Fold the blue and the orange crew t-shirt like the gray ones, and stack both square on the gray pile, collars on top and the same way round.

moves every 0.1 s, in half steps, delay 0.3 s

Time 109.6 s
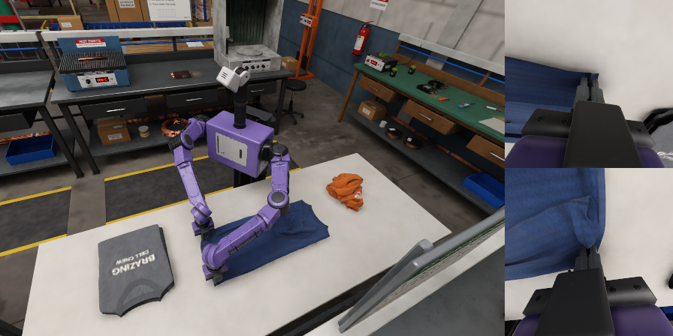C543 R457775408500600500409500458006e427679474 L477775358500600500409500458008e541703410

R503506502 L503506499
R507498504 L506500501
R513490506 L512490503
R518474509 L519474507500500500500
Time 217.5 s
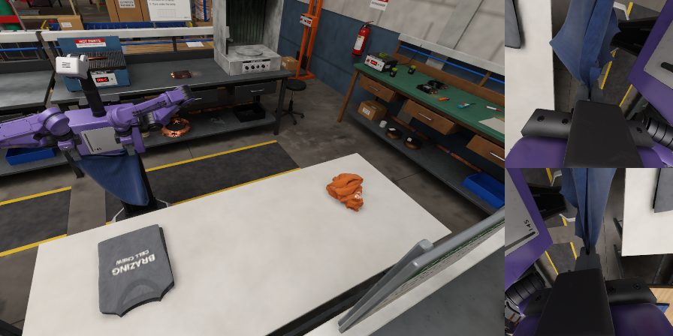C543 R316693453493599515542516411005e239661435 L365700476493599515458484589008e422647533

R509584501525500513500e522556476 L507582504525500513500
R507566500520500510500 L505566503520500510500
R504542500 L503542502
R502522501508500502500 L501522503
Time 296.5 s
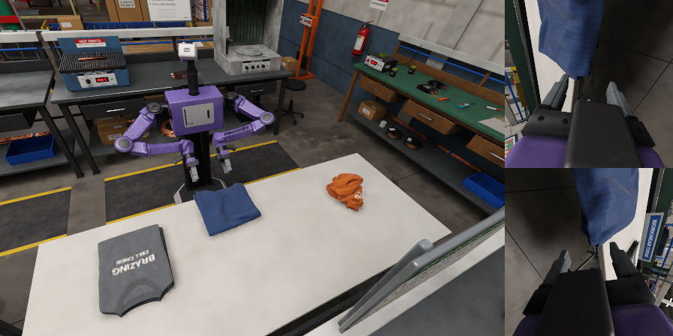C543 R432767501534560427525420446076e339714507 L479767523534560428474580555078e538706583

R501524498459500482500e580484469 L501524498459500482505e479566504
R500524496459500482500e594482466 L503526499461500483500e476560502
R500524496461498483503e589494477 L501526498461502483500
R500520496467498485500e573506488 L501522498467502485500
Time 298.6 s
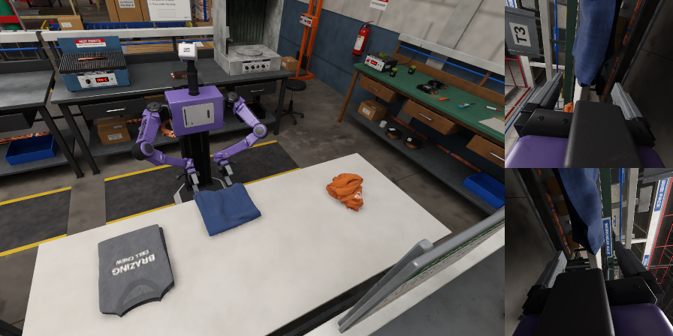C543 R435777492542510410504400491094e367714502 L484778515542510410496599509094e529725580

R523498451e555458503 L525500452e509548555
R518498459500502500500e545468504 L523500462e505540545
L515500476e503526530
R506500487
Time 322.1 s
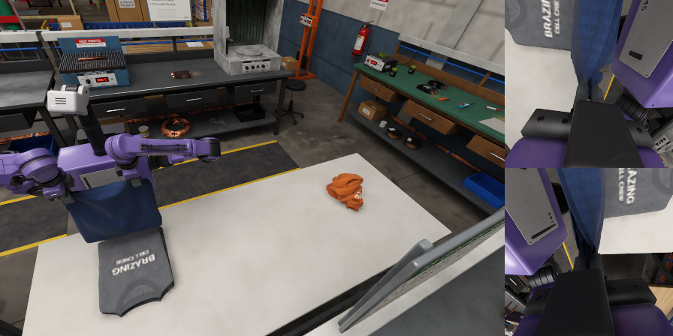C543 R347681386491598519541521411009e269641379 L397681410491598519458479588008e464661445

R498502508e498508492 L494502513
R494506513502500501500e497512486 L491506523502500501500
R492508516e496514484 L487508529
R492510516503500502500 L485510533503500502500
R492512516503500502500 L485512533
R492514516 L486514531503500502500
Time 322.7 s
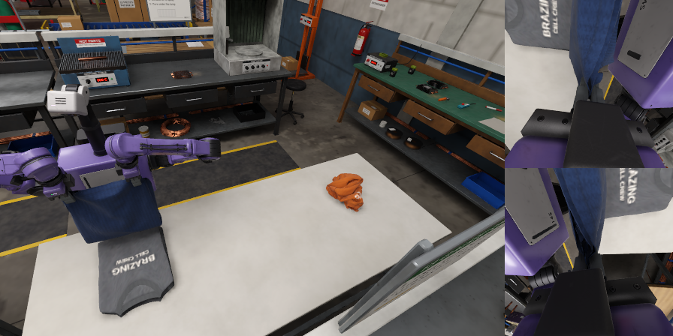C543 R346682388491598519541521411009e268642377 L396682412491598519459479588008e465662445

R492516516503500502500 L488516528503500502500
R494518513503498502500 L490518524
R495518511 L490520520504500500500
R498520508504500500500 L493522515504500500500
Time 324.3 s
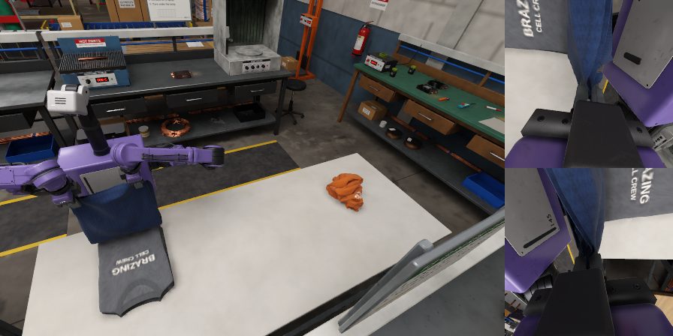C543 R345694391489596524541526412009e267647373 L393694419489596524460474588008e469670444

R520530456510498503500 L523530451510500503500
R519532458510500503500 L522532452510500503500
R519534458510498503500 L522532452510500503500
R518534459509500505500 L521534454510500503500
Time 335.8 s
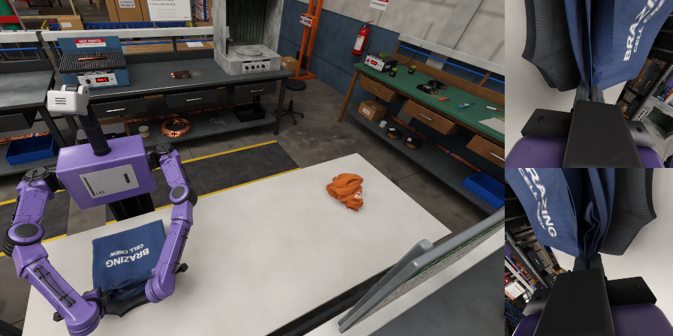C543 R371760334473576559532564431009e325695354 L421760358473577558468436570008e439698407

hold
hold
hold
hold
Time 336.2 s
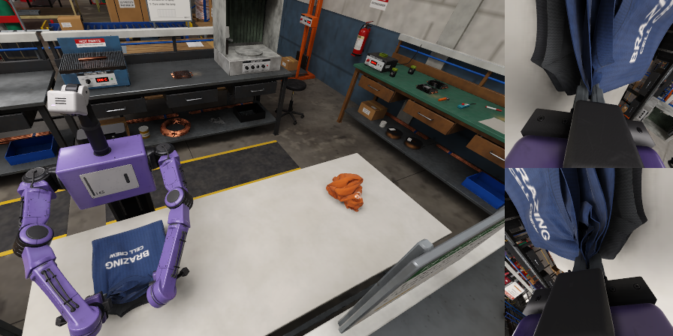C543 R372763333473576559532565431009e327698355 L422763356473577558468436570008e436700405

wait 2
R500502500
hold
R500500500500500500510 L500502500500500500505
R499498502500500500505 L499500502
R498500503 L498498503500500500507
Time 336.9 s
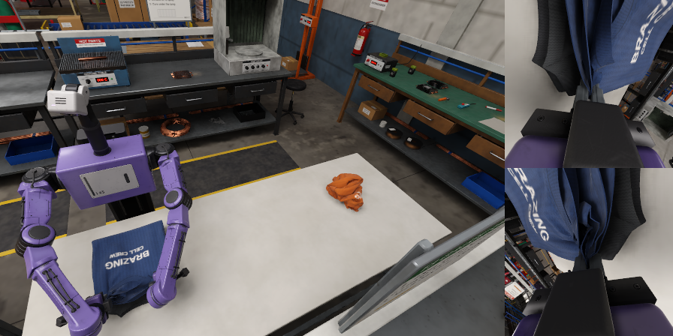C543 R372764333473576559532565431009e328699355 L422763356473577558468436570008e436700405

R499496506498500499507 L497494505
R499494506498500499514 L498494508500500500507
R498492508 L497494510
L497496505
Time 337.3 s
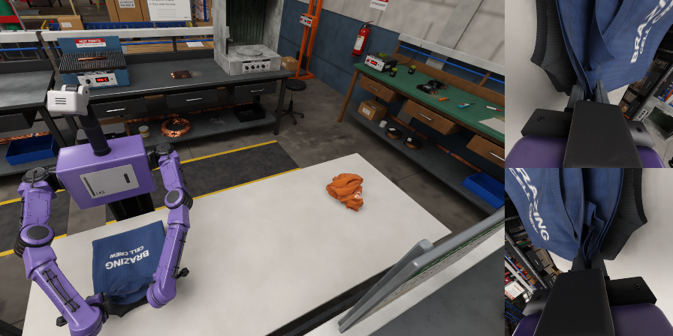C543 R372763333473576559532565431014e327698355 L422763356473577558468436570021e436700406

R498496503
R500496500 L500494500
R501492494 L501492494
R507488485498500499500 L507488485498500499500
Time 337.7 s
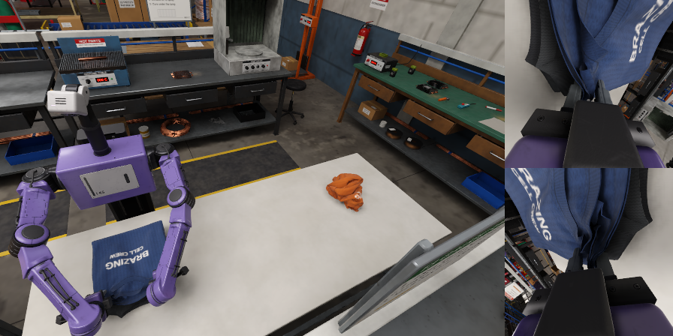C543 R371763334473577558532564430028e325696354 L422763357473577558468436570028e438699407

R510484476497500498500 L512484477497500498500
R514480469495500497503 L514480469495500497503
R515476467495500497500 L515476467493500496500
R516474465490500497500 L515474464490500497500
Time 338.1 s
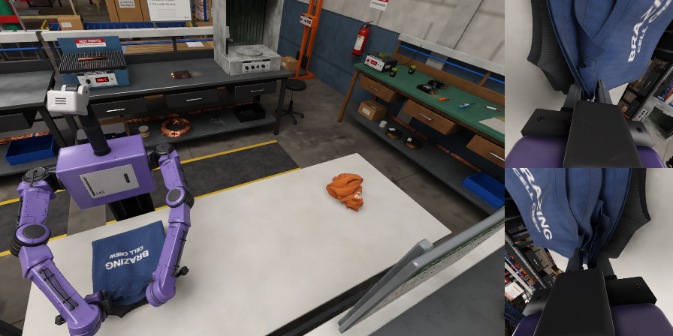C543 R372761333473577558533564430028e326696354 L422761356473577558468436570028e437699406

R517474464487500494500 L517472464485500493500
R517472464482500491503 L517472464482500491503
R516472465480500490500 L516472465480500490500
R513470471477500491500 L514470469480500490500
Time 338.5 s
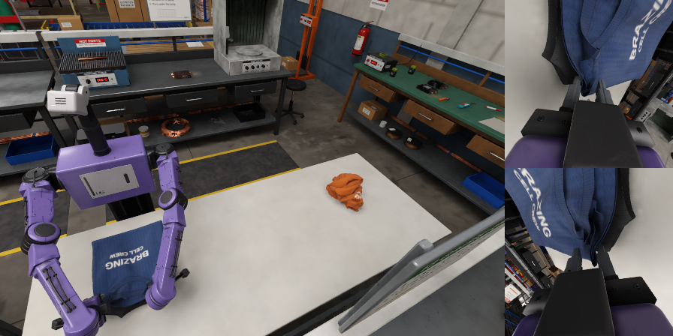C543 R374758328475579555534561428031e331698357 L424758351474579555467439572031e431699403

R510468476477500491500 L511468474480500490500
R510464480478500489500 L510464480477500491500
R508460484478500489500e453440481 L507460485477500491500
R507456488480500490500e452444487 L506454487477500491500
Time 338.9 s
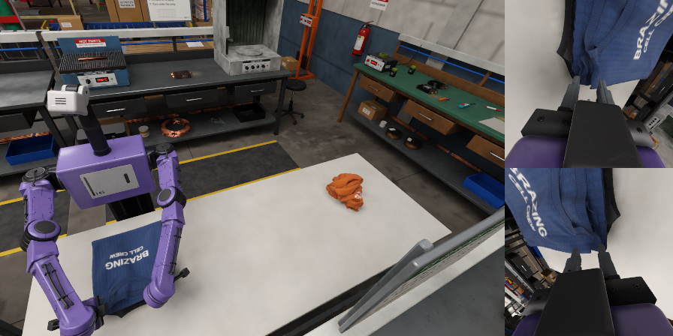C543 R377754323478586547536551422034e332695358 L427754346478586547464448578034e430696403

R505452491480500490500 L503452490477500491500
R504454493482500491500 L502454492482500491500
R501460494484500492500 L500460496484500492500
R501470498487500494500 L499470497489500495500
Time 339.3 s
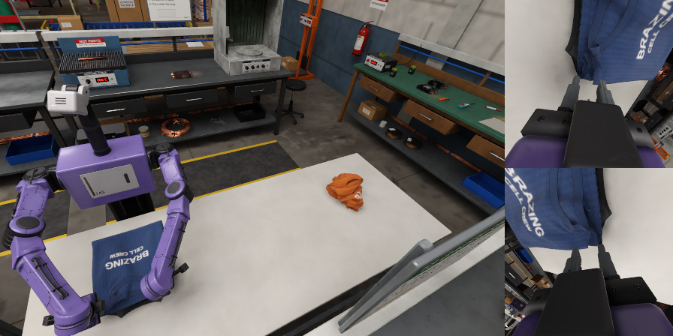C543 R378748320483592537538540417034e325686355 L428748343483591537462460583034e438690406

L501482498
R500490500
hold
hold
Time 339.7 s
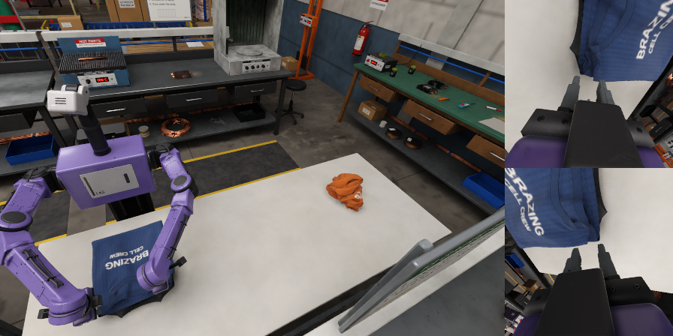C543 R378741319487595528540531414034e319677354 L428741343487595529460469586034e444684410

R500500500
hold
R498492503498500499500 L500490504498500499500
R492476505497500498500 L501476510495500497500
R484452511491500495503 L502452520489500495503
R474426519485500493500 L501428533485500493500
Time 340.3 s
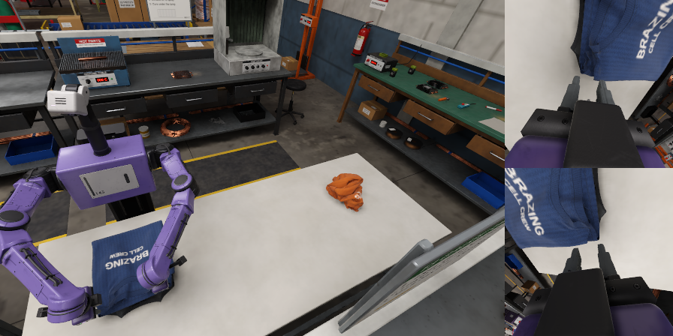C543 R378741319487595528540531414034e319677354 L428741343487595528460469586034e444684410

R466410529480500490503 L501412545480500490500
R459406533478500489500e402422515 L502406555478500489500
R453410539480500490500e401430520 L500408561480500490505
R449416542484500492500e406440524 L501416564484500492500e554466573
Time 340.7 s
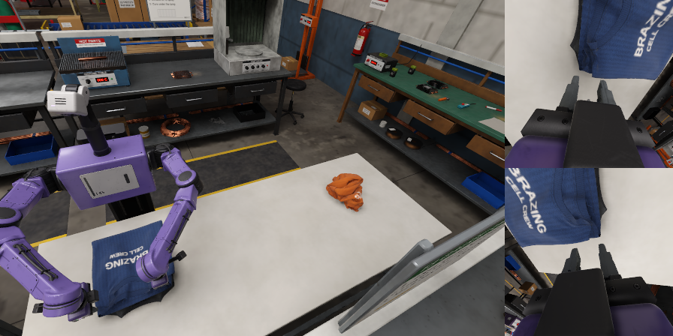C543 R376734321489597523541525412040e310668354 L429734345489597523460475588037e451678417

R447422545485500493504e411446528 L502422569487500494500
R444426550489500495500 L501428575489500495500
R441430555489500495503 L500430584489500495504
R435434561490500497500 L499434591489500495500
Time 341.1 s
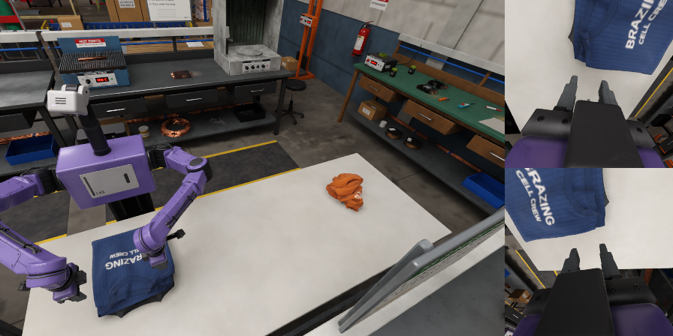C543 R370722326494599513542515410040e299660357 L429722353494599513458485590042e458673426

R430438565490500497500 L497440597490500494503
R425444569490500497500e401480543 L496444603491500495500
R429452567490500497503 L496452598493500496500
R437464558493500496500 L496462587493500496500
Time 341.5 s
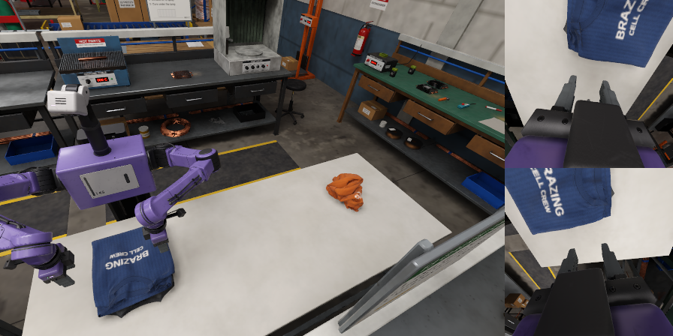C543 R361711333497600506542507409047e285652362 L429711365497600506458493591046e465669437

R452476544 L497476563
L499488537498500499500
L500496516
R496498502
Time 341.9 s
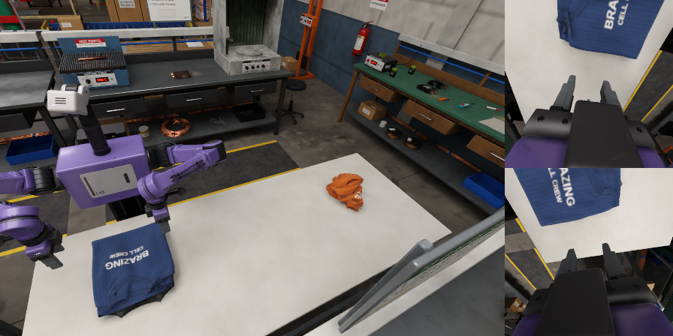C543 R350703344500600501542501409050e270650368 L428703380499600501458499591049e470667450

R500500500499500502500
hold
hold
R500498500500500500500
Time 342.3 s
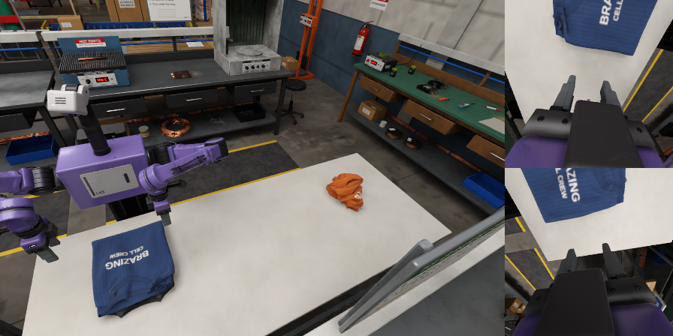C543 R347701347500600500542500409050e266650371 L428701384500600500458500591049e471667454

R500500500 B500500502
B499500506
B497500513
B495500521
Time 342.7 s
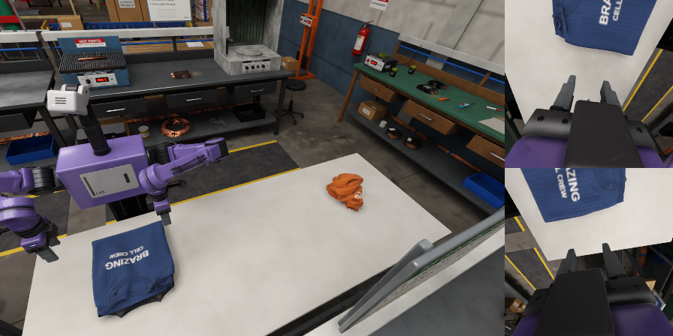C543 R347701347500600500542500409050e266650371 L428701385500600500458500591049e471667454

L502498504 B494500529
R502498504 B493500536
B491500542
L502500501 B489500548
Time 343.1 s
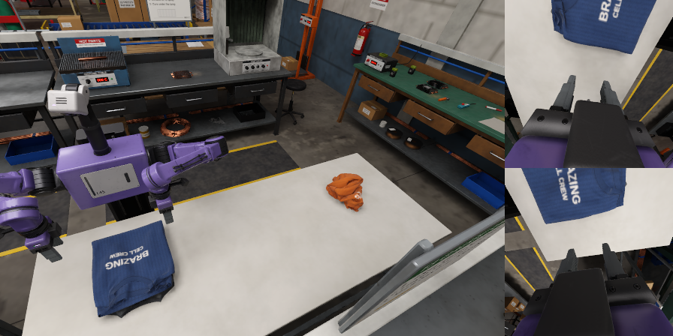C543 R350701348500600500545500411050e269650369 L430701388500600500455500589049e471667459

B488499554
B488499560
R502500501 B487499564
R503500499 B485499568
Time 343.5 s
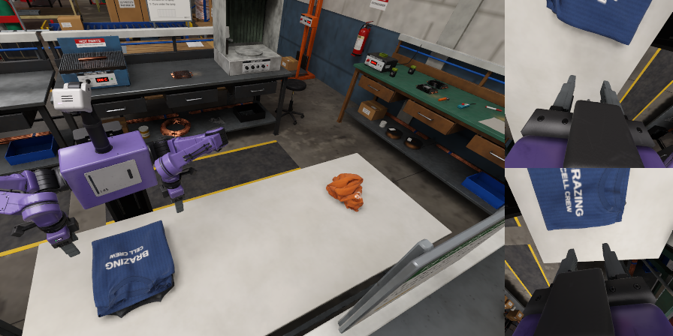C543 R362701353500600500555500417050e278650364 L437701402500600500445500583049e468667477

L499500502 B484499573
L498500503 B483499578
B483499581
B482499584
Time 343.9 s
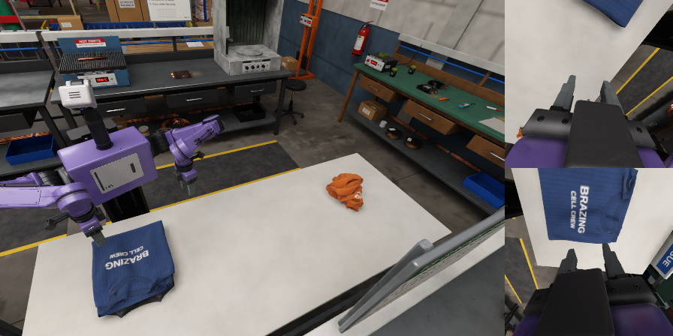C543 R379701363500600500569500428050e295650359 L443701425500600500431500572049e461667505

B482498586
R500500500 B481498588
B481498588
B481498587
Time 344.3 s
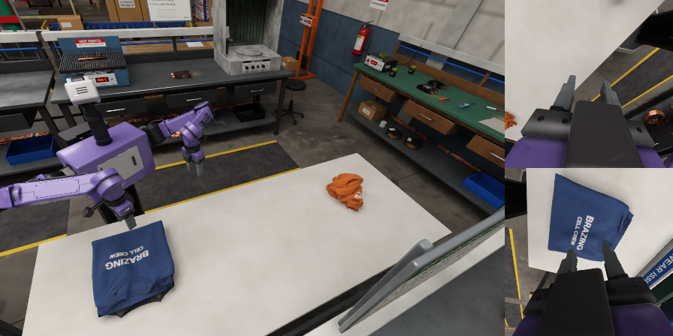C543 R397701380500600500584500446050e316649357 L445701456500600500416500554049e444667537

B481498587
B481498586
B482498585
B482498583
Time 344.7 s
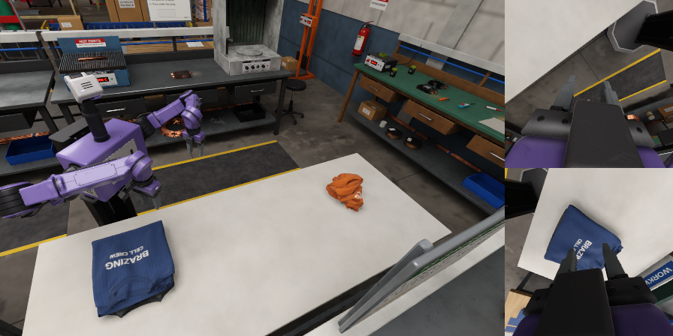C543 R412701403500600500595500469050e340649360 L439701489500600500405500531049e417667567

B483498580
B483499576
B485499572
R499500497 B485499569
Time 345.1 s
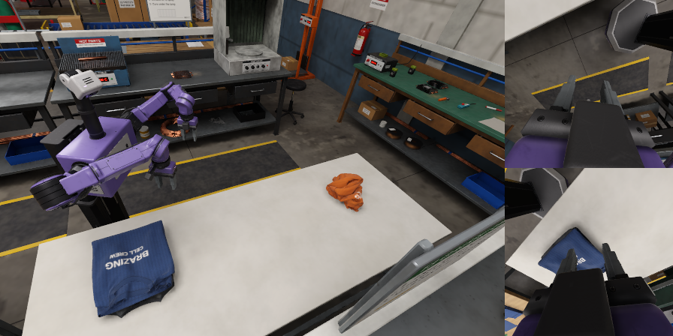C543 R420701429500600500600500494050e361649369 L425701519500600500400500506049e384667589

B486499565
B487499560
B489499554
B490499548
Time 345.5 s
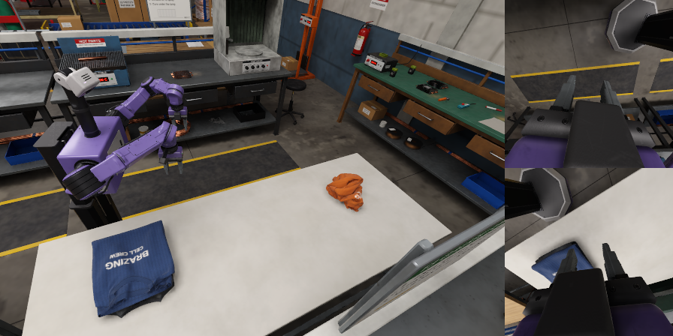C543 R422701452500600500599500515050e377649381 L408701540500600500401500485049e353667600

B492499541
L502500497 B493499534
R501500498 B494499528
B495499521
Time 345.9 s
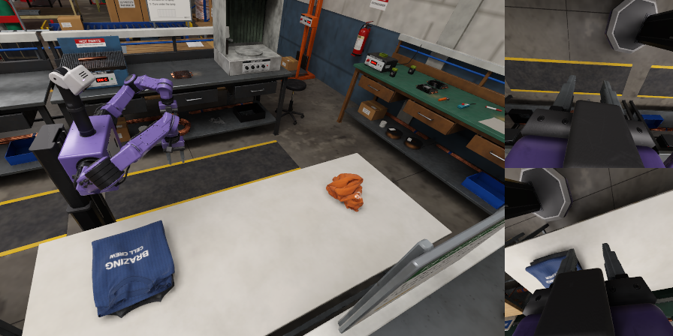C543 R420701469500600500595500531050e387649392 L392701554500600500405500469049e328667605

R499500497 B497499514
R500500496 L503500499
L503500499 B502499502
B506499500
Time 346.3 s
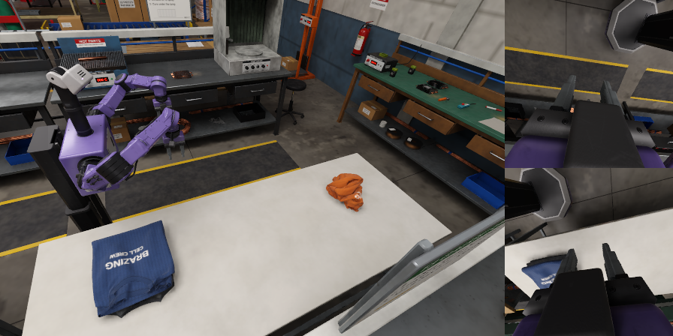C543 R418701478500600500592500539050e391649398 L382701560500600500408500461049e315667605

L503500499 B511499501
B516499502
B521499504
B525500505
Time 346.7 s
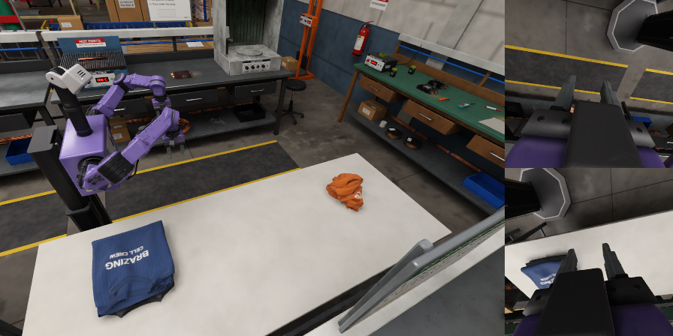C543 R418701478500600500592500540050e392650398 L382701561500600500408500460049e315667605

B530500505
B535500505
B539500505
B543500506
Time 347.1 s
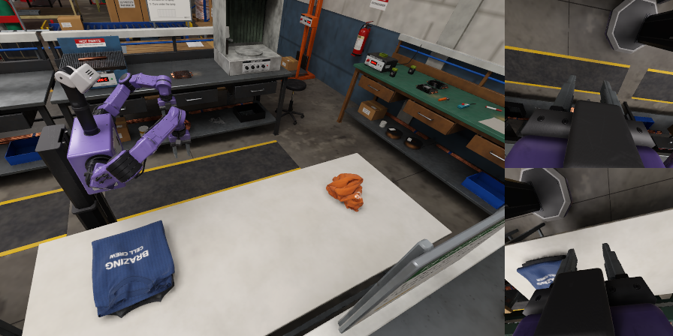C543 R426701481500600500592500539050e399650401 L391701563500600500408500461049e323667608

B548500505
B552501505
B555501505
B558501504
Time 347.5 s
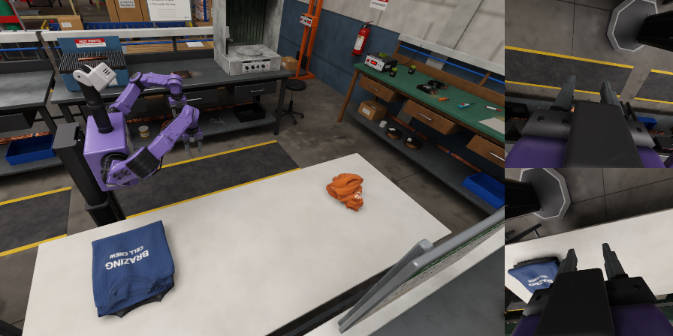C543 R440701487500600500592500539050e414650407 L405701570500600500408500461049e337667615

B562501502
B565501502
B568501501
B570501501
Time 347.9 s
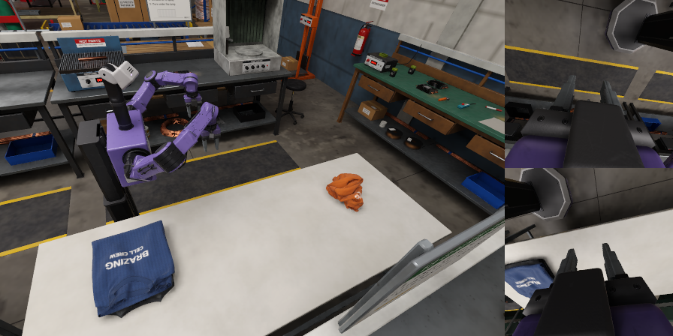C543 R461701496500600500592500540050e435650417 L426701579500600500408500460049e358667624

B572501500
B574501499
B576501498
B577500498
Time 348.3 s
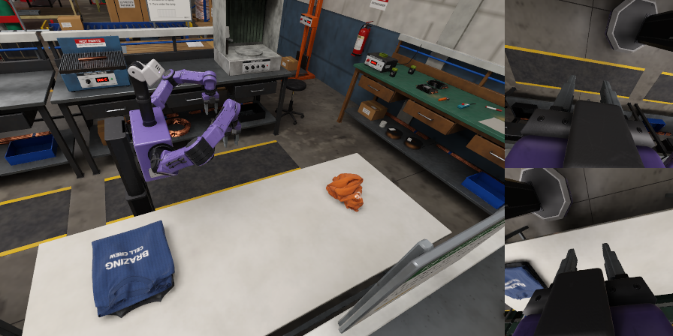C543 R487701508500600500592500540050e461650428 L451701590500600500408500460049e383667635

B577500498
B578500499
B579501500
B579501500
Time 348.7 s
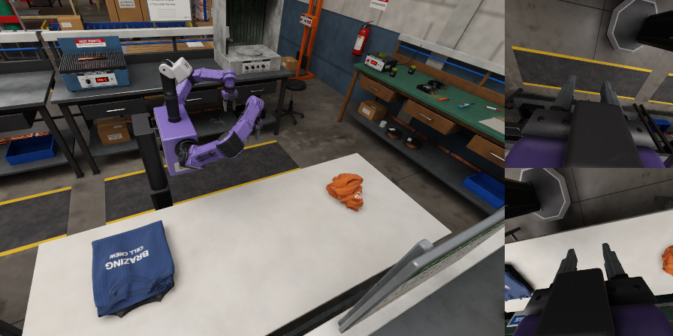C543 R516701521500600500592500540050e490650441 L480701603500600500408500460049e412667647

B578500499
B577500498
B576500499
B575500500
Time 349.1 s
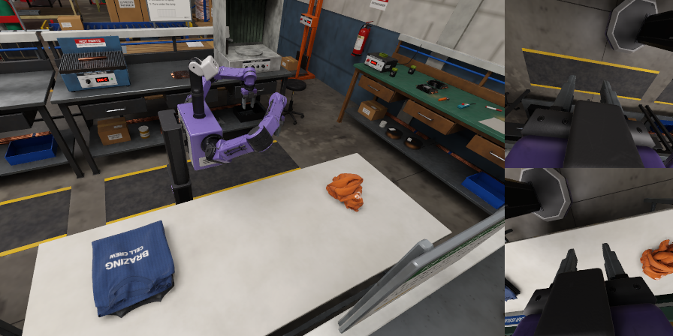C543 R550701536500600500592500540050e528650457 L514701618500600500408500460049e449667664

B574500500
B572500500
B570500500
B567500500
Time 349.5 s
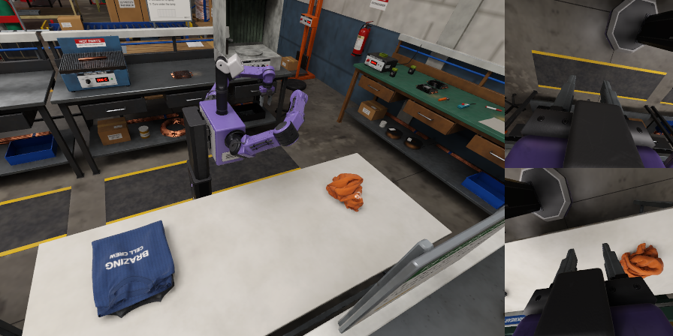C543 R575701546500600500592500540050e549650466 L539701629500600500408500460049e471667673

B564500500
B561500500
B558500500
B554500500
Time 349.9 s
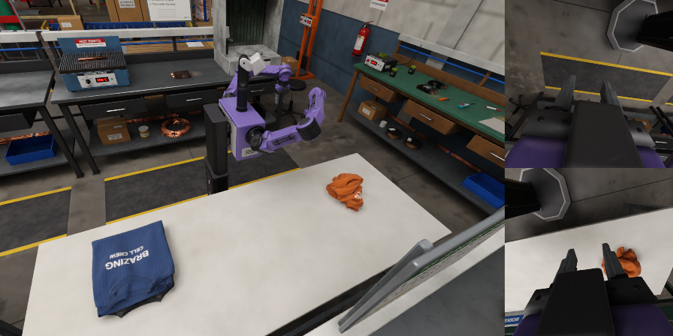C543 R602701558500600500592500540050e576650478 L567701641500600500408500460049e498667685

B550500500
B547500500
B543500500
B538500500
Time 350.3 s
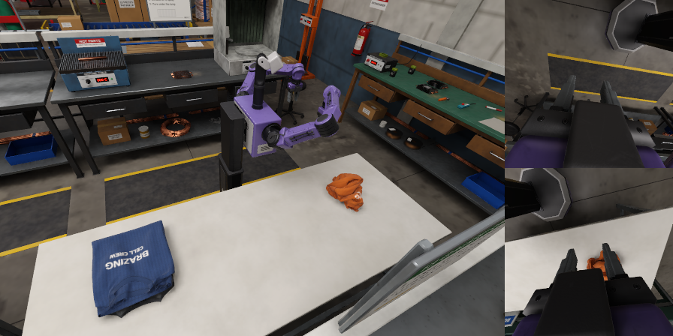C543 R625701568500600500592500540050e599650488 L589701650500600500408500460049e521667695

B534500500
B529500500
B524500500
B519500500
